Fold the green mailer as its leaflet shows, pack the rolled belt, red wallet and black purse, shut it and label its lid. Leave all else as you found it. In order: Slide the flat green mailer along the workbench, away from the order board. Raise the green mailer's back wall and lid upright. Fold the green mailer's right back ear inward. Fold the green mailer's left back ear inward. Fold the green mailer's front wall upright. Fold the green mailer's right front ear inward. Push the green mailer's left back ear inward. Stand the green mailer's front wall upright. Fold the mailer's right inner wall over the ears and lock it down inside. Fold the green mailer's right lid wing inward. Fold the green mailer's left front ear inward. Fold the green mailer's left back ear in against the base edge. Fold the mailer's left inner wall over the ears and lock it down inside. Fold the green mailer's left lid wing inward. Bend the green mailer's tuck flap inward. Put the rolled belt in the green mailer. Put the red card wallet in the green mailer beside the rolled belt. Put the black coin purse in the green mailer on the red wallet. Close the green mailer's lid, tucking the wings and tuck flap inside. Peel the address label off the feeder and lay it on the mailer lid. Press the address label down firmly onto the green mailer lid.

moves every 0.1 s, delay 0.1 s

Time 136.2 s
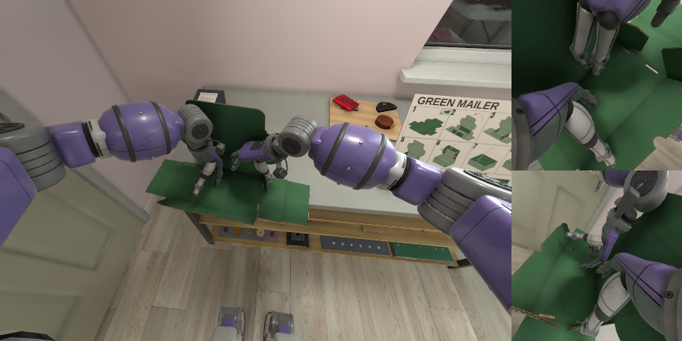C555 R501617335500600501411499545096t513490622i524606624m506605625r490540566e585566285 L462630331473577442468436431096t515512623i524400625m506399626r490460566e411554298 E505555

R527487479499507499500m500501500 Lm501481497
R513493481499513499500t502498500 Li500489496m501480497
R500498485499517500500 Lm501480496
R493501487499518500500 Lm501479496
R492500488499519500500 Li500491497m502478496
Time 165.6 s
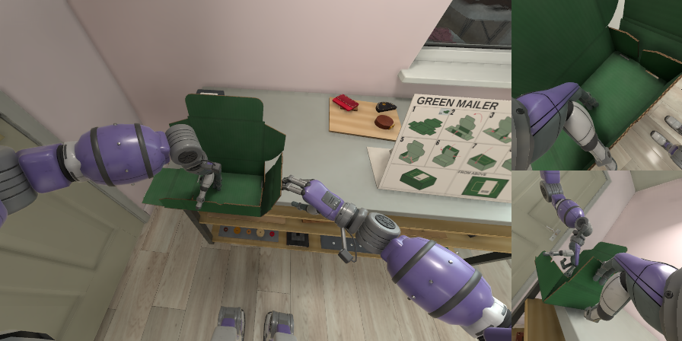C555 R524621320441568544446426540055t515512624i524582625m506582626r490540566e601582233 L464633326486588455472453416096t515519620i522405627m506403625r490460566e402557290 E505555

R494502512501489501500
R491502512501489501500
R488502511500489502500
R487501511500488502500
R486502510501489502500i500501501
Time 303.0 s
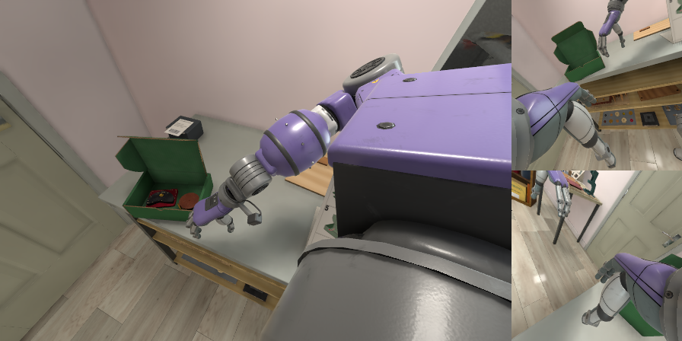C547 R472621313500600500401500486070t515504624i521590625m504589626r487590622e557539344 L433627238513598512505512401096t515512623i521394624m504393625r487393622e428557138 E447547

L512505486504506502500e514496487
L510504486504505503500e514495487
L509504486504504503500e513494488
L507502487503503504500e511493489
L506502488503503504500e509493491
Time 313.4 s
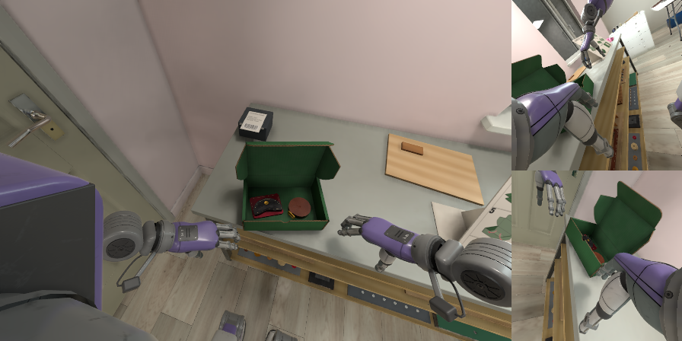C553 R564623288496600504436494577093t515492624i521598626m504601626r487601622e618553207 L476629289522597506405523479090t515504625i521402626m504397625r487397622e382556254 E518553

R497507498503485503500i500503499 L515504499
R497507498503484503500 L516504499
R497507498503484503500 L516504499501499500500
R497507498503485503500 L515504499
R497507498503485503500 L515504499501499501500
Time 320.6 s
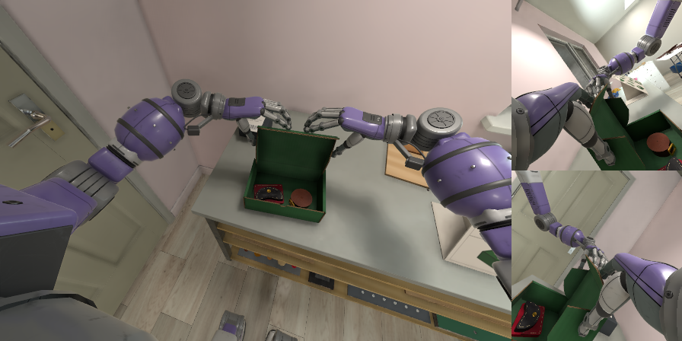C553 R543588346443579523427439529095t515490624i521598626m504601626r487602622e596569259 L510588353561579498421561502096t515510624i521399625m504398625r487397621e420574299 E518553

R497505489 L499505489
R496508482t501504502 L496509482
R495512478t501504501 L494513478t501496501
R496515478i501503499 L495514479
R497518480t501503501i501503499 L495518480
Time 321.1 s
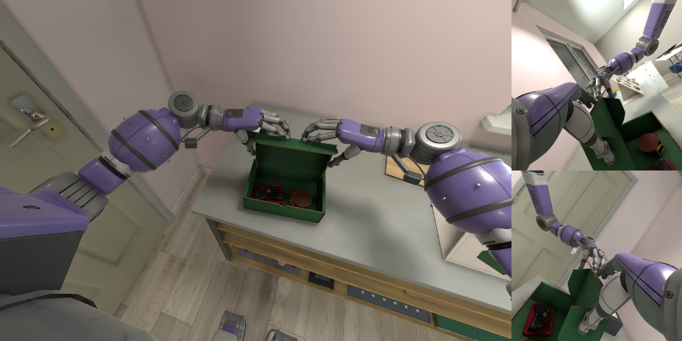C553 R541593338443579523427438529092t515493625i521600626m504601626r487602622e600572251 L508593345561579498421561502095t514507624i521397625m504398625r487397621e415577292 E518553

R497521481i501503499 L495520482t501499501e489505484
R498523483i500502499 L495523484e492505486
R498526486t501501500 L496526486i499503501m499504501e495506486
R499527490t500504501i499500500r500497500 L497527490t501499500e498507488
R500521493t500506501i499499500m500496501 L498521494i499503501m498507501e500505492
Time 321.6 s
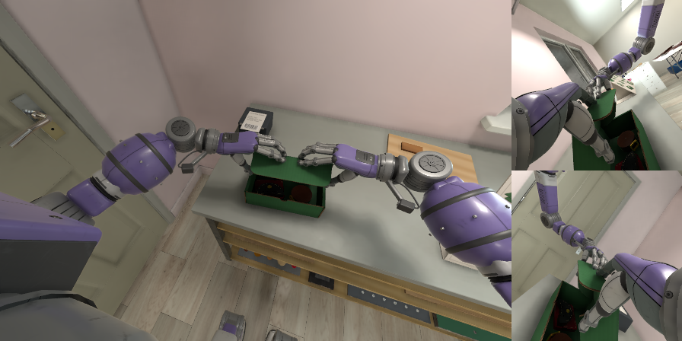C553 R540603329442578523427438529093t516495625i521600626m504604625r487601622e600577242 L506604336562578498422562503095t515507625i521398625m505394625r487397621e411580284 E518553

R501506499m500495501r500497500 L500506500t501500500i500501500
R502487506m500496500 L501488506t500502500i500499500m499506501
R503479511i500501500r500499500 L501479511
R504479513r500499500 L500479514
R509483511t499502500 L496483514m500501500
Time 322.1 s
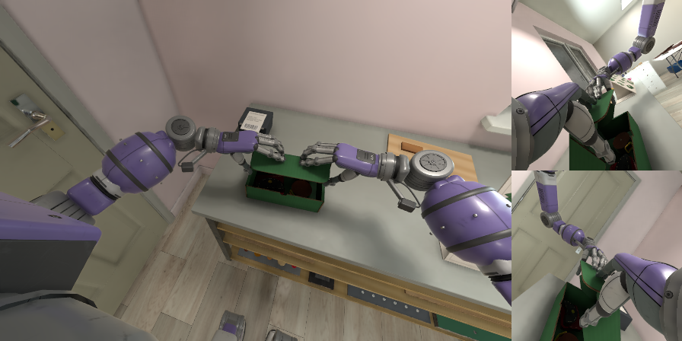C553 R541599332443579523427438529084t516500626i521598627m504600625r487598622e600575245 L506599339561579498421561502094t515508624i521398625m503401626r487397621e411579287 E518553

R513488508t499501500 L491487513m500498500
R510494504t499498500i500502500 L493494508m501497500
R504498502t499496499r500501500 L497498503
Rt499495499m500501500r500505500
Rt499498499r500498500
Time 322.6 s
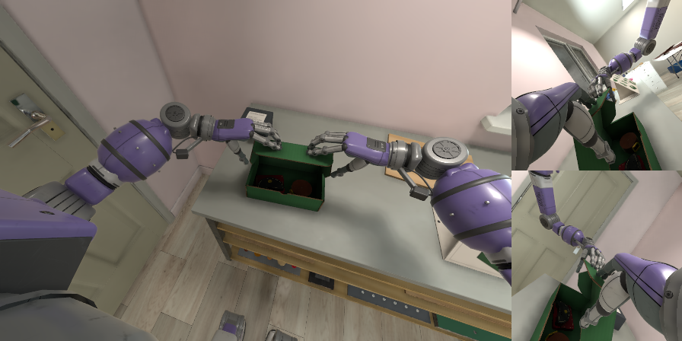C553 R545596334443579523427438529087t515498625i521599626m504600625r487599622e601574247 L503596343561579498421561502095t516508624i521398625m504398626r487397621e411577289 E518553

R500499500t500494499i500503499m500502500r500503500 L500499500
R500498500i500504499e505499501 L500498500e497501502
Rt500496499e508503501 Le496504504
R500500500i500502499e509510501 Le494509505
Re509513502 Le493511506
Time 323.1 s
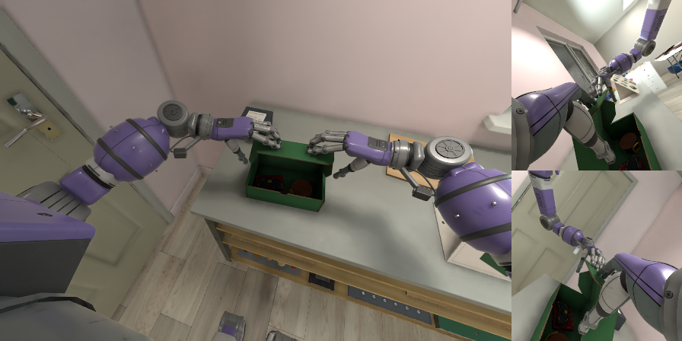C553 R544592332443579523427438529095t515492624i521602625m504602625r487602622e602572245 L502592340561579498421561502095t516508624i521398625m504398626r487397621e409575288 E518553

R500499500e509514502 L500499500e494512506
Re508513502 L500500500e495512506
R500500500e506510502 Le496510505
R500501500e504507502 L500501500
hold
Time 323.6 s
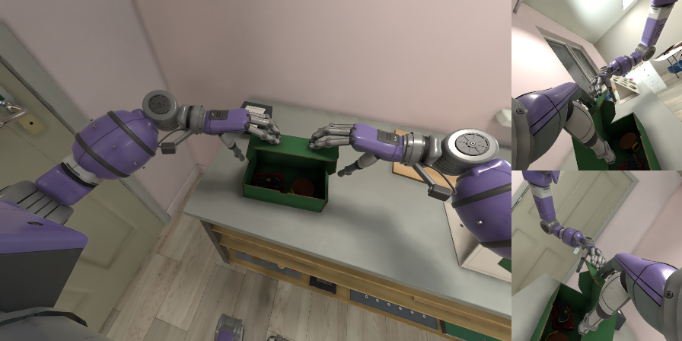C553 R543584327443579523427439529095t515492624i521602625m504602625r487602622e605569241 L501584336561579498421561502095t516508624i521397625m504398626r487397621e405572286 E518553

R500500500 L500500500i501501500
hold
Li500501500
hold
R500500500499500498500t500505500i500496500m500497500r500498500 L498500501
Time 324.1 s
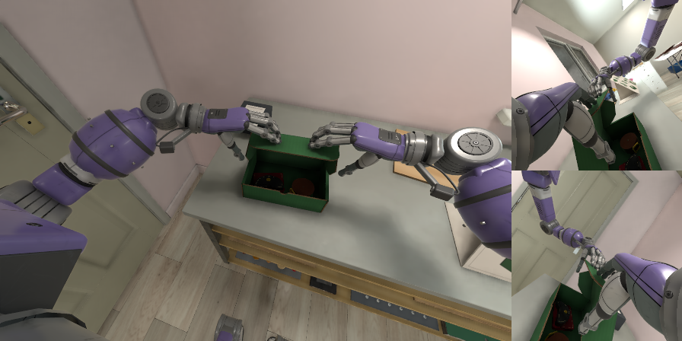C553 R543583327443579523427438529095t515492624i521602625m504602625r487602622e605569241 L501583336561579498421561502095t516508624i521398625m504398626r487397621e405572286 E518553

R501496499497501492500t500510500i500490500m500491500r500492500 L488496503
R501493498494502486500t500513500i500487500m500488500r500489500 L475490506
R502491499493502483500t500512500i500501500m500488500r500489500 L464486509
R502491500492502482500t500506500m500488500r500489500 L460486514500501503500
R502491502492503483500t500507500m500502500r500495500 L469492520501502509500i500499500
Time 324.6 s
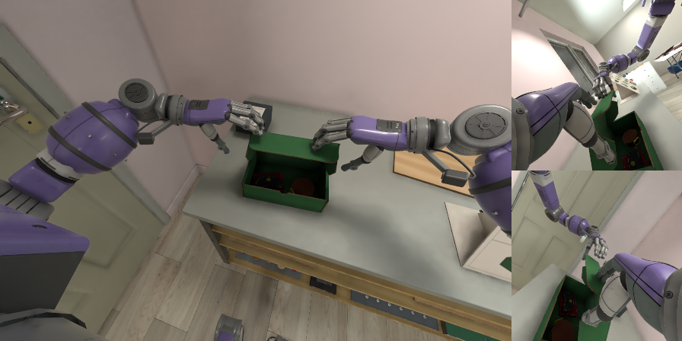C553 R544580327464592516416461537072t515507624i521598625m504589625r487588622e609559246 L487578340560580498420560503094t516508624i521399625m504398626r487397621e399567285 E518553

R502492502492503483500t500507500i500492501m499500500 L480499526501502514500
R501492503492503483500t501521498i500482501m500497499 L489505529501502518500
R499492503492504483500t502535493i500474500m500489499 L494508530501503519500
R496493504492505483500t504542487i500472497m500484498r500498500 L496509529502503519500
R494494504491505484500t502528490i500476495m500484498r500496500 L497509529502503519500
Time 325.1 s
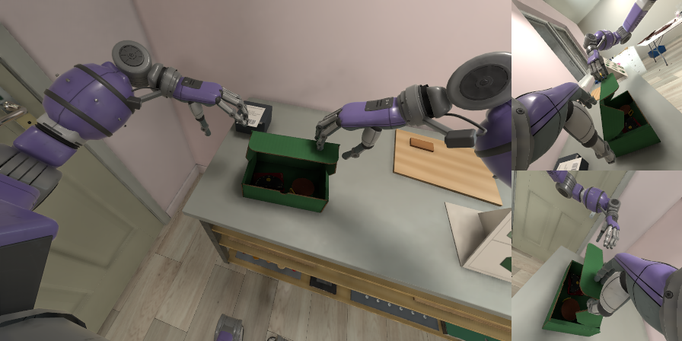C553 R545576328495600503411495546021t517541619i521574626m504580624r487586622e607549258 L479581355533594498406533508095t516508624i521398625m504398626r487397621e407559299 E518553

R492495504491507485500t498471506i500508500m500502501 L497508528502503519500
R490495505492509486500 L499510528502503519500
R488497505493512489500 L507515526501503517500
R486499504494515492500i500510500 L519521523501503513500
R486500503496517495500i501507500e490492513 L533525516500502508500
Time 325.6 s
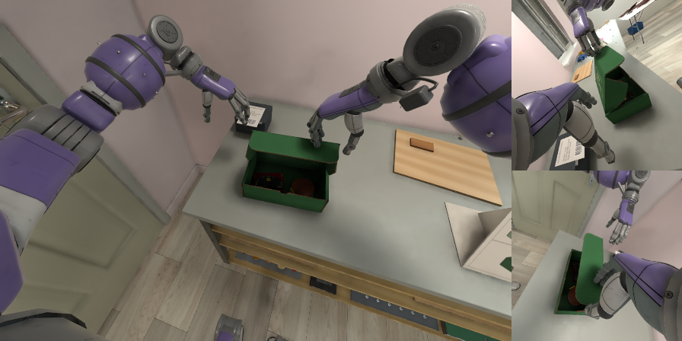C553 R540574329517598486424522561053t515513625i521580625m504582625r487582622e600541270 L481588369503600498401503514095t516508624i521398625m504398626r487397621e424554313 E518553

R486500503498518498500i501506500e493493509 L542528508499502503500
R485500502499519499500i501505500 L546529504499502501500
R484501503500519500500i500504500 L546529504499502500500
R484502504501518501500i500502500 L542529502499502500500
R483502504502518501500 L538529499499501500500
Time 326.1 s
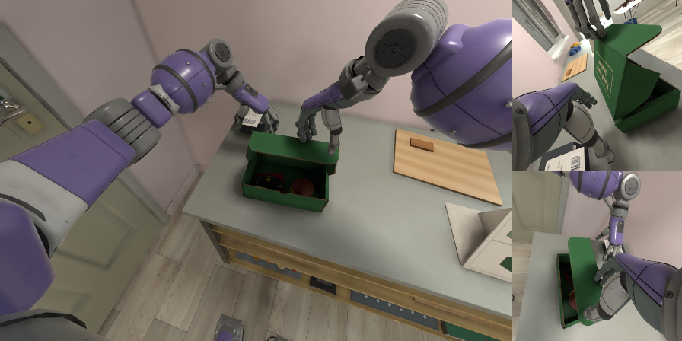C553 R532574331512597480449524583056t515512625i521584625m504582625r487582622e595540275 L504604372499600495402500518095t516508624i521398625m504398626r487397621e447556318 E518553

R481502505502519501500i500501500 L533529495
R480502506502519501500 L525528491
R480503507504517502500i500500501 L517523487
R482503507505515502500 L511515486e496511495
R489502504503509501500 L505508491e494505498
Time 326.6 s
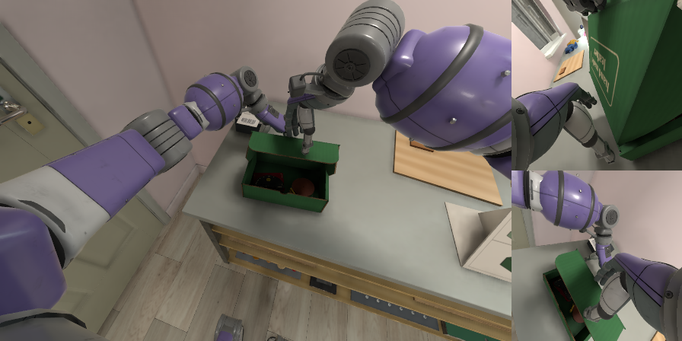C553 R522575334503599483478517596056t515512625i521583626m504582625r487582622e588541280 L516616366499600494402500518095t516508624i521398625m504398626r487397621e455561315 E518553

R496501502i500501500 Le497501500
Ri500499499
Ri500498499
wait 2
Ri500498500
L499500500
hold
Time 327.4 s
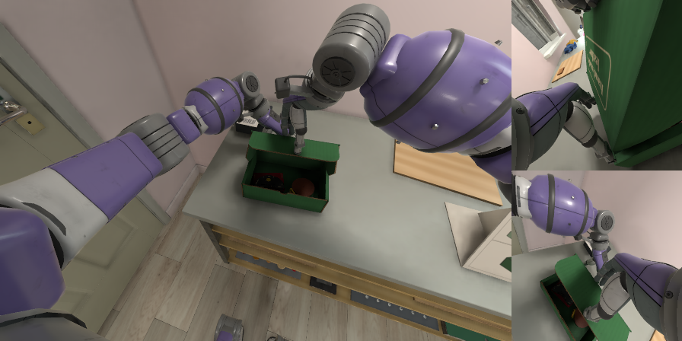C553 R521575335503599484481516597056t515512625i521583625m504582625r487582622e587541280 L516617366499600495402500518095t516508624i521398625m504398626r487397621e454561315 E518553

Ri500498500
hold
hold
R497502501502501500500
R492504503505503501500
R487506504508505501500
